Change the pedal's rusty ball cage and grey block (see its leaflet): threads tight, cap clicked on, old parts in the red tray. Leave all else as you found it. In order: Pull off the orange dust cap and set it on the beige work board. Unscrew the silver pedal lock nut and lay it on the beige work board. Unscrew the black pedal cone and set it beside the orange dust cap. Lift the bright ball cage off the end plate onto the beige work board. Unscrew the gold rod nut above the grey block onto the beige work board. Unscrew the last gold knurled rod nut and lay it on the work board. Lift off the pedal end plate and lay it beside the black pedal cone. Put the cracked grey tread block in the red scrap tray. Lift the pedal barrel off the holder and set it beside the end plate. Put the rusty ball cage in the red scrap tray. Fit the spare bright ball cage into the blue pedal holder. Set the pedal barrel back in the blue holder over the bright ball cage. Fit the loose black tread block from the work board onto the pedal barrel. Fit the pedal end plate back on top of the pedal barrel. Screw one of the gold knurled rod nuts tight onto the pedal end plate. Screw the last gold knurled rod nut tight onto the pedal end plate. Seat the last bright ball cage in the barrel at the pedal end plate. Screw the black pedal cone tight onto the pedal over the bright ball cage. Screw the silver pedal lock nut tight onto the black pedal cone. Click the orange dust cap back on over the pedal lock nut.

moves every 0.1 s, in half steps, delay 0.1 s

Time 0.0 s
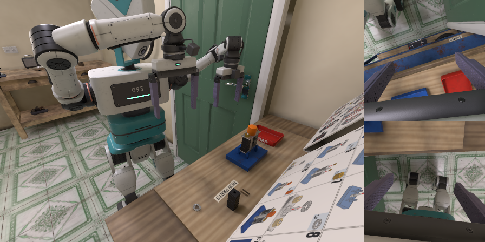C528 R492560379500600500414500449128e421506359 L551578441500600500586500551128e548529514

hold
R500494500 L500496500
R500482500e500482500 L500482500e500482500
R500466500e500464500 L500466500e500464500
R500454500e500456500 L500452500e500454500
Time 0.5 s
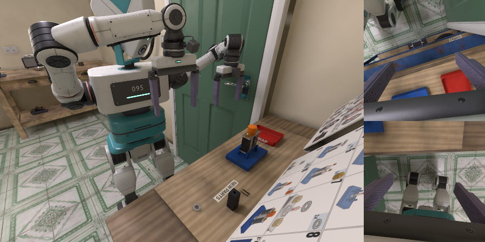C528 R492556379500600500414500449128e421502359 L551574441500600500586500551128e548525514

R500448500e500456503 L500448500e498452499
R500452500e500458503 L500452500e498456499
R500460500e500460500 L500460500e500460500
R500462500e500460500 L500462500e500460500
